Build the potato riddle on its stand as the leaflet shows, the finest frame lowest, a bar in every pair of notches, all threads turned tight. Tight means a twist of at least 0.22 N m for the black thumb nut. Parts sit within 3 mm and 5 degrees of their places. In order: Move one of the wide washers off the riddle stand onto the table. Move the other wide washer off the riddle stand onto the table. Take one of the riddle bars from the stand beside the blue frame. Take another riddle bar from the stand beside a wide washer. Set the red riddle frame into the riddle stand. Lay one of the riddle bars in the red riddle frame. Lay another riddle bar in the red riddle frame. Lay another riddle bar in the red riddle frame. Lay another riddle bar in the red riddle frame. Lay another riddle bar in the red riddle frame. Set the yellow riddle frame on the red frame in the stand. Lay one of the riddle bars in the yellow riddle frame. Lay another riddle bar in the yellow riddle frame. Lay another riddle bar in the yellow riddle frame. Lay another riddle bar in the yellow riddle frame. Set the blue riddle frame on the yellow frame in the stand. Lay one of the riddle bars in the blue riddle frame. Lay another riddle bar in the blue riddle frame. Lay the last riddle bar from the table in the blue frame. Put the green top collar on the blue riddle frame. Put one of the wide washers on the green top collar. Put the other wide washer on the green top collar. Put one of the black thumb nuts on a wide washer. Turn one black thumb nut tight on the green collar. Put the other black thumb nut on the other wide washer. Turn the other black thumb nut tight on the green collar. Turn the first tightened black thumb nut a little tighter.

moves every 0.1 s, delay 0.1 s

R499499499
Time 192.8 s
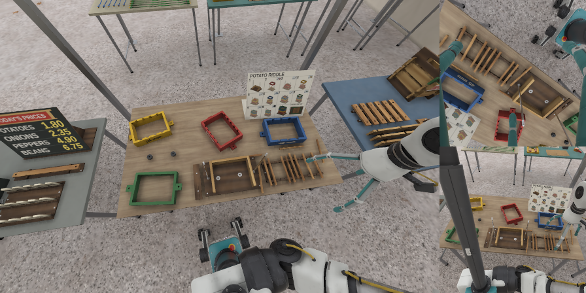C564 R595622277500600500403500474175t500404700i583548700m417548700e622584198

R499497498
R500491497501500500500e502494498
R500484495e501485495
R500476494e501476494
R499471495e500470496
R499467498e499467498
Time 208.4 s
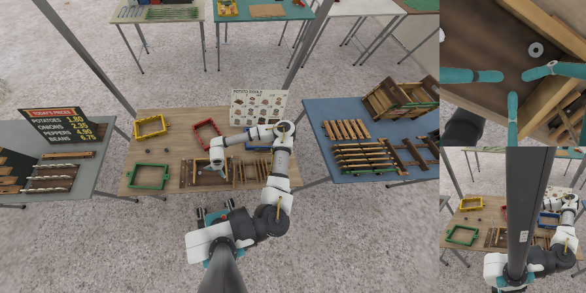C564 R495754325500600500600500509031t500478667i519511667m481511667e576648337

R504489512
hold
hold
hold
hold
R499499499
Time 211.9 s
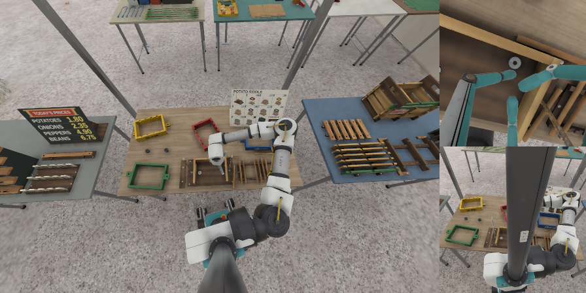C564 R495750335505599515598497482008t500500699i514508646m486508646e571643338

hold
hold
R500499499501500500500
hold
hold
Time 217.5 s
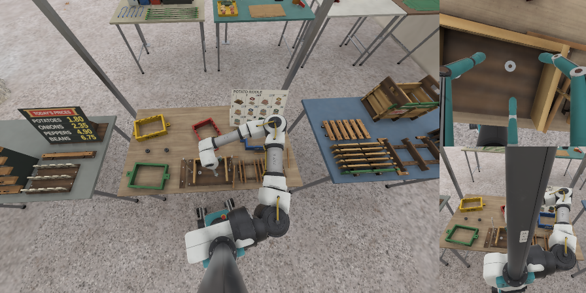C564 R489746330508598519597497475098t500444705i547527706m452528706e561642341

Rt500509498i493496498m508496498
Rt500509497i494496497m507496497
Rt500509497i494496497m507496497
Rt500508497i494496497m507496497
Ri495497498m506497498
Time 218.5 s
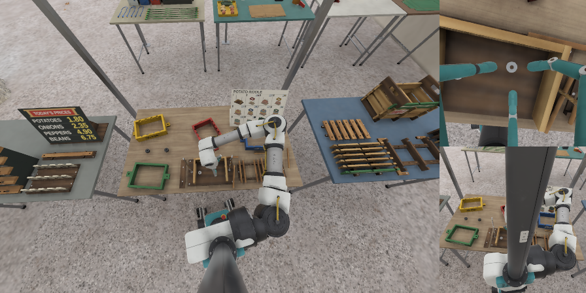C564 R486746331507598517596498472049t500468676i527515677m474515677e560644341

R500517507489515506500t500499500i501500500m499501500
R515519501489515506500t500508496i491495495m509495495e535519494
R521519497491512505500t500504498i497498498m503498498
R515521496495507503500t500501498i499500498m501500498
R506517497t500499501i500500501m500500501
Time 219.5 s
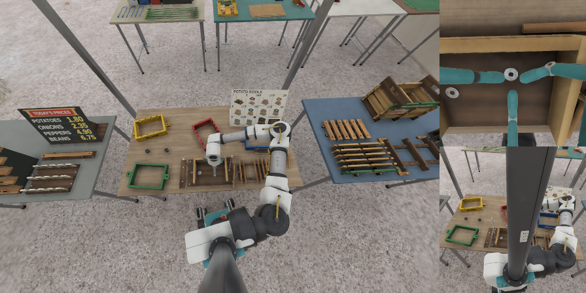C564 R489758331500600500588500452023t500481666i516509666m485509666e571653339

R499503500501500501500
R498510500501500503500
R497514500501500503500
R498514500
R498511500501500501500
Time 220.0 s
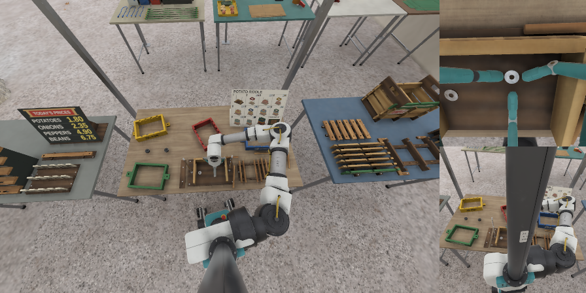C564 R489761331497600501588503452031t500478668i519511667m481511667e572656338

R499508499
hold
R500501499
hold
hold
Rt500505500i496498500m504498500
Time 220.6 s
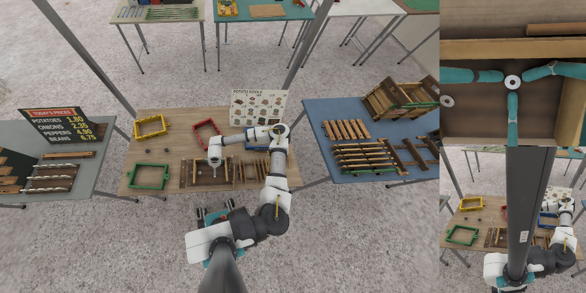C564 R488764331497600501588504453031t500478667i519511667m481511667e572657339

hold
Rt500505500m504498500
Rt500504500i496498500m504498500
Rt500504501i496498501m504498501
Rt500504501i496498501m504498501
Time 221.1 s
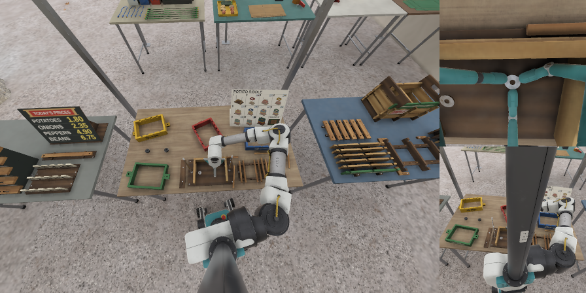C564 R488764331497600501588504452017t500486667i514508667m487508667e572657339

Rt500501499i498499499m502499499
Rt500503498i495497497m505497497
hold
Rt500503498
Rt500504498i494497497m506497497
Ri493496496m507496496
Rt500505497
Rt500506497i492495496m508495496
R499494499i491495495m509495495
R499482499t500507496i490495495
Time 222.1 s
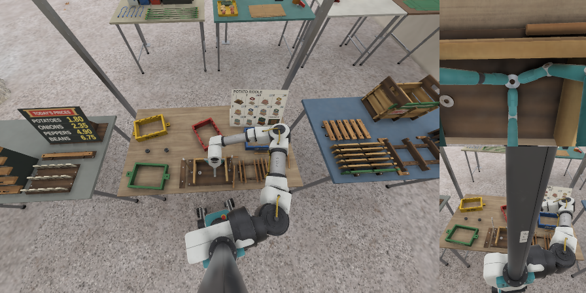C564 R489764331497600501588503453016t500486666i513508667m487507667e572657339

R503469506500497500500t500508496i490494494m510494494
R511460518500493500500t500508495i489494493m511494493e521477493
R521461532500488500500
R528466544500485500500t500510495i488493493m513493493
R533477550500482500500t500510494i487492492m514493492
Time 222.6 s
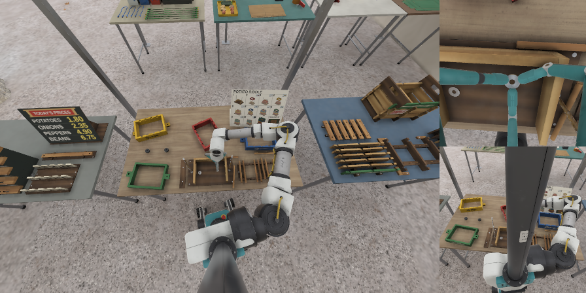C564 R495750341496600501593504463016t500487666i513508667m487507667e581649336

R535488555500480499500
R535503554500479499500t500511493i486491491m515492491
R533518552500480500500t500512493i485491491m516492490
R529530545500482500500
R525535538501485500500e502517499
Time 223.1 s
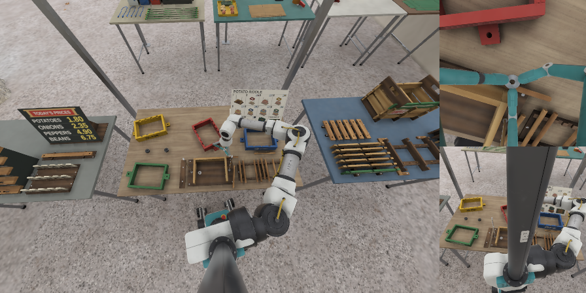C564 R509752364496600499600504492016t500487666i513508667m487507667e590652331

R517535527501489500500
R510531515
R504524505501497500500
hold
hold
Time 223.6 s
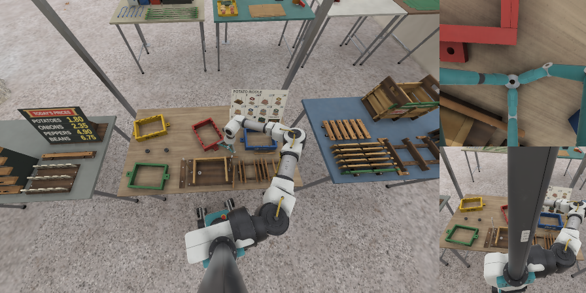C564 R514765372496600499600504503016t500487666i513508667m487507667e588658332

R499499499
hold
hold
R499502499
R499504499
R499505499
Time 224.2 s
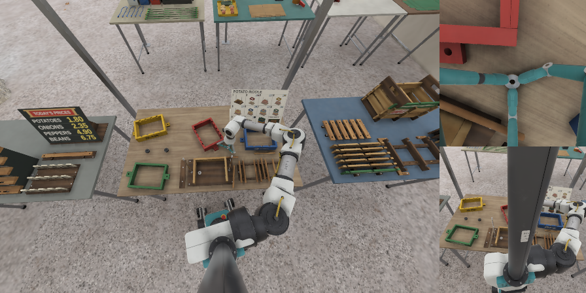C564 R514766372496600499600504503016t500487666i513508667m487507667e588658332

R500503499
R500501499
hold
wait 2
Rt500506497i492495496m509496496
Rt500499500i499500500m501500500
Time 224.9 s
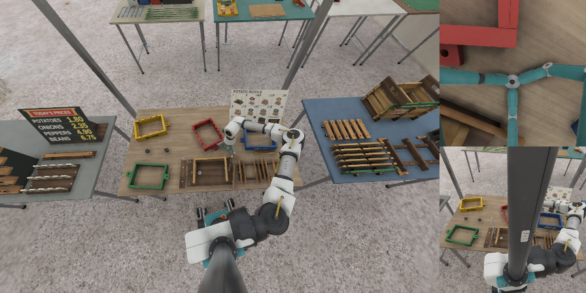C564 R514767372496600499600504503016t500487666i513508667m487507667e588659332

Ri501500500m499500500
Rt500498500i502501500m498501500
Rt500497500m497502500
Rt500494500i505503500m495503500
Rt500494501
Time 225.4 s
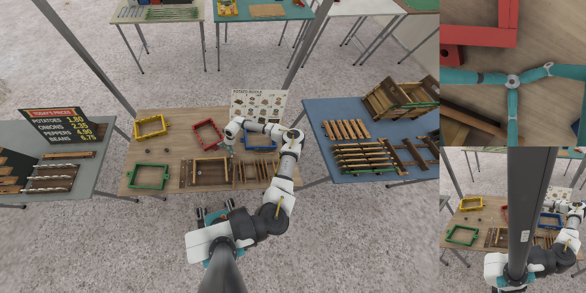C564 R514767372496600499600504503022t500484666i515509667m484509667e588659332

hold
hold
hold
R499492498
R499481498
R493473493
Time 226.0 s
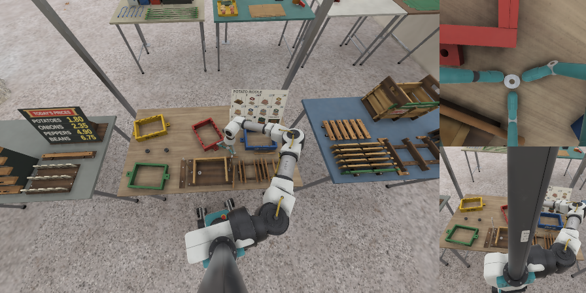C564 R514766372496600499600504503030t500479667i519511667m481511667e588658332

R482472485
R474478479
R473484478
R480490483
R489494490
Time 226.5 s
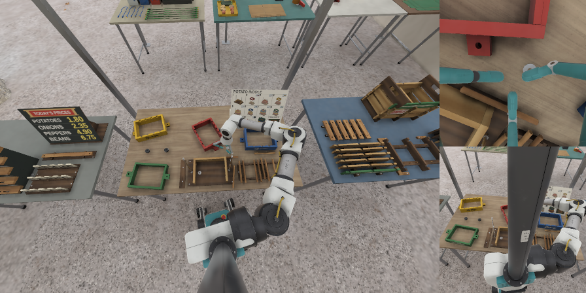C564 R506757365496600500600504503030t500479667i519511667m481511667e586654333

hold
hold
hold
Rt500504505i499499504m501500504
Rt500520515i495499520m506497520
Rt500545521i484496537m509494536
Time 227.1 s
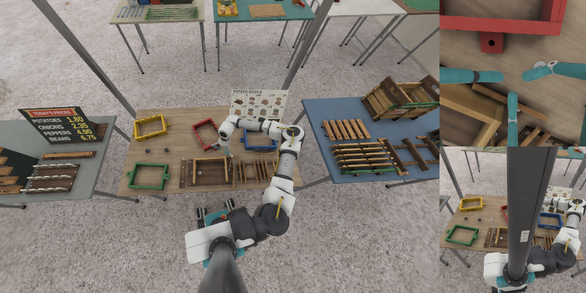C564 R504756364496600499600504503028t500481671i519511670m481511671e585654333

Rt500565513i480495535m517489535
Rt500573492i481494521m516490521
Rt500553483i488496506m512493506
Ri495498501m505497501
Rt500505497i502502500m503500498
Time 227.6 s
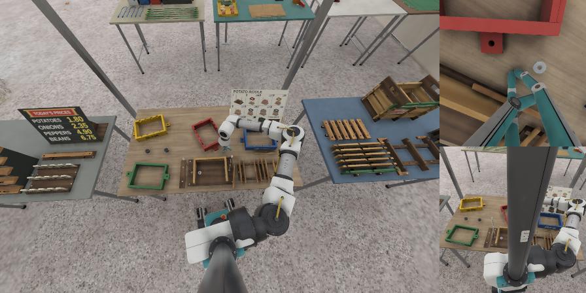C564 R504756364496600500600504503044t500574677i501508713m496499712e585654334

Rt500486510i497496489m503501490
Rt500454522i503496467m497504468
Rt500437521i509498444m490509446
Rt500448513i513501446m485513449
Rt500473504i511502467
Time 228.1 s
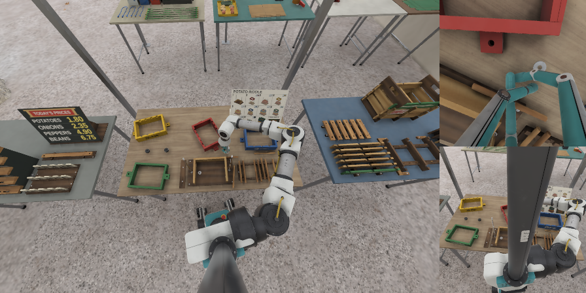C564 R505756364496600499600504503019t500532692i508503670m494498667e585654333

Rt500486503m498506487
Rt500492500i503502497m498501497
hold
R496495495501498500500
R491487489501494501500e498492501
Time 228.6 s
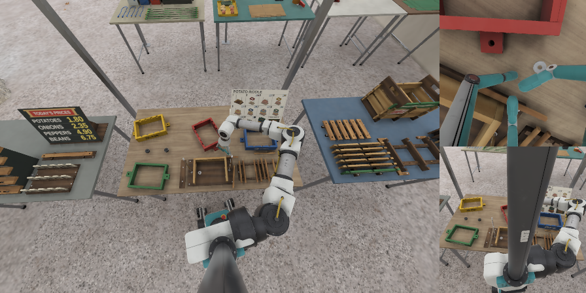C564 R504756364496600499600504503009t500501700i514508646m486507646e585654333

R483477481502487501500
R477468474502479502500
R471464468503472503500
R468467464504467504500
R466475461505464503500
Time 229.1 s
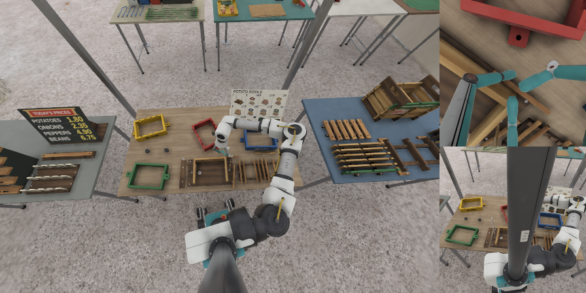C564 R496745354493600502595506530009t500500700i514508646m486508646e583647334

R465483460505463503500
R465491459506462503500e483495506
R464497459506462503500
R463502458507463503500
R461507456507464503500
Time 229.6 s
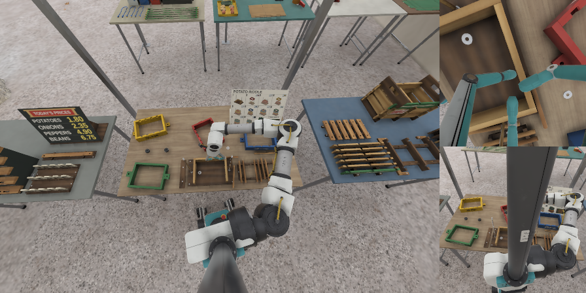C564 R480740338486599505563505577009t500500700i514508646m486508646e573646338

R462510457507467502500
R464512460506472502500
R471516469505480501500e467508507
R481520481503488501500e479508505
R490518492
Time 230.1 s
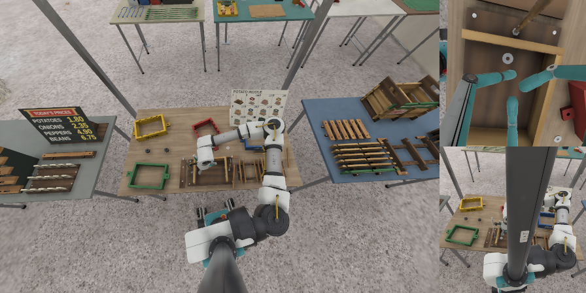C564 R465746322481598507525497597009t500500700i514508646m486508646e558648342

hold
R499503499
hold
hold
R497508500
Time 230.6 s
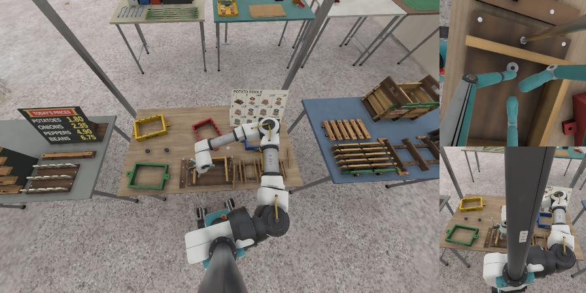C564 R464749320481598507522497598009t500500700i514508646m486508646e557649342

R495516500500499500500
R495519500
R496515500
R498509500
R499506499
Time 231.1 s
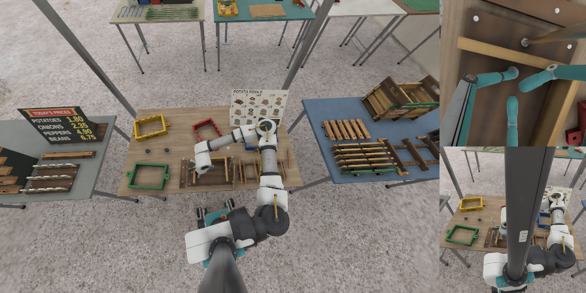C564 R462755321481598507521497598009t500500700i514508646m486508646e555653342

R501503498
R503502497
R507502497
R510501496t500498501
R512501495
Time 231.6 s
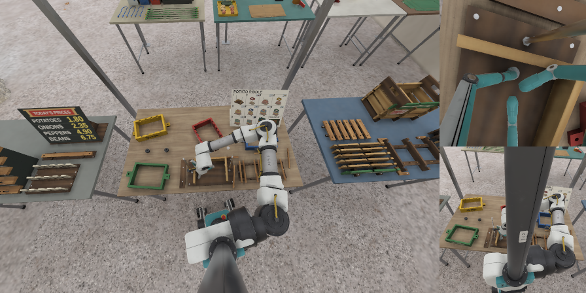C564 R464756321480598507521497598010t500502699i514508646m486508646e557653342

R512501494t500497501
R509501495
R506501496t500496501
R504500497
R502498498t500496502
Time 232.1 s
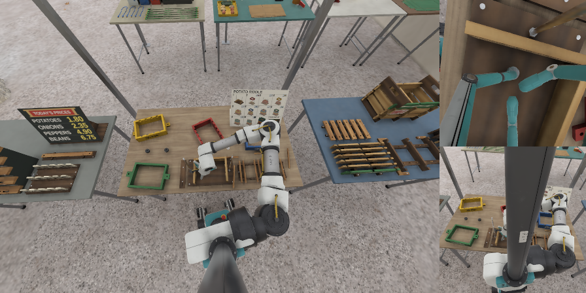C564 R467756319480598507521497598009t500501699i514508646m486508646e560653342

R501496498t500496502
R500494499
hold
Rt500502499
hold
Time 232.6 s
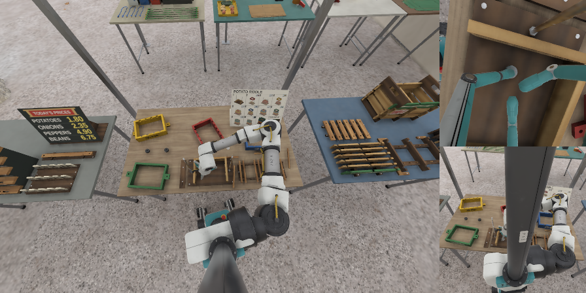C564 R468755319480598507521497598009t500499700i514508646m486508646e560652341

Rt500502499
hold
R500498499
R501491498
R503484498
R505479504
R506479510
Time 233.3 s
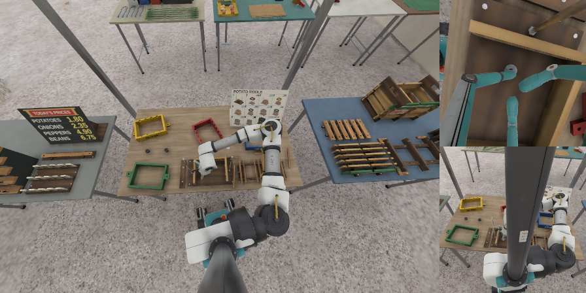C564 R468751319480598507521497598009t500500700i514508646m486508646e562650341

R506483514
R505487514
R503492509
hold
hold
